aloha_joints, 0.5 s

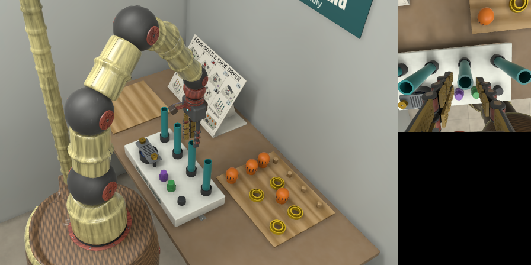R joints -39 7 36 100 0 37 29, 418 313 992, 0 -1 -100, 18 -98 0, 40. Torso joints 295. Base. Camera 27 -809 2144, 25 68 -69, 95 -31 4
[-0.679, 0.130, 0.636, 1.738, -0.003, 0.637, 0.502, 0.31, 0.295, 0.000, 0.000, 0.000]

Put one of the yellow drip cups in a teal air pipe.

[-0.515, 0.167, 0.604, 1.678, 0.002, 0.696, 0.148, 0.53, 0.295, 0.000, 0.000, 0.000]
